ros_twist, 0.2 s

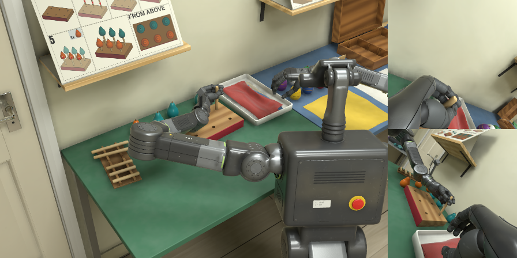R 542 55 127, 6 49 -87, 10 86 50, 26, tips 15 26 125, 21 67 126, 4 68 125, -12 68 122, -27 69 109. L 567 279 126, 54 -84 -10, -84 -54 0, 0, tips 17 -52 119, 26 -55 125, 5 -44 119, -10 -43 56, -22 -42 51. Base. Camera -870 431 1083, 78 -2 -62, -3 -100 0

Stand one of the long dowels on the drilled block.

right_twist: {linear: {x: 0.000, y: 0.000, z: 0.000}, angular: {x: 0.00, y: 0.00, z: 0.00}}
right_gripper: {position: 0.027}
right_thumb: {thumb_x: 0.000, thumb_y: 0.000, thumb_z: 0.000}
right_index: {index_x: 0.000, index_y: 0.000, index_z: 0.000}
right_middle: {middle_x: 0.000, middle_y: 0.000, middle_z: 0.000}
right_ring: {ring_x: 0.000, ring_y: 0.000, ring_z: 0.000}
right_little: {little_x: 0.000, little_y: 0.000, little_z: 0.000}
left_twist: {linear: {x: 0.000, y: 0.001, z: 0.005}, angular: {x: 0.00, y: 0.00, z: 0.00}}
left_gripper: {position: 0.002}
left_thumb: {thumb_x: -0.004, thumb_y: 0.064, thumb_z: 0.012}
left_index: {index_x: 0.004, index_y: -0.040, index_z: 0.000}
left_middle: {middle_x: 0.005, middle_y: -0.072, middle_z: 0.016}
left_ring: {ring_x: 0.003, ring_y: 0.003, ring_z: 0.012}
left_little: {little_x: 0.001, little_y: 0.007, little_z: 0.010}
cmd_vel: {linear: {x: 0.000, y: 0.000}, angular: {z: 0.00}}
